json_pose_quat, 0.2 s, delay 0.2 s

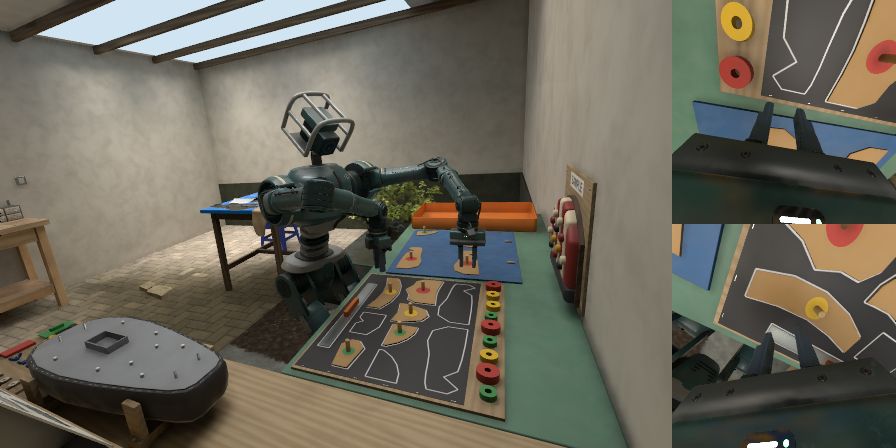R 311 6 88, -1 0 -100, 92 -40 -1, 29. L 541 201 85, 0 0 -100, -93 -37 0, 29. Base. Camera 1079 -849 559, -73 64 -25, 67 73 -10
{"right": {"position": [0.311, 0.006, 0.088], "rotation": [0.002, -0.837, -0.547, 0.004], "gripper": 0.029}, "left": {"position": [0.541, 0.201, 0.085], "rotation": [0.001, -0.827, 0.562, 0.000], "gripper": 0.029}, "base": [0.000, 0.000, 0.000]}

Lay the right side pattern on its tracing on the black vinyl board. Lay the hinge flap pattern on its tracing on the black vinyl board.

{"left": {"position": [0.541, 0.201, 0.086]}, "base": [-0.001, 0.052, 0.236]}
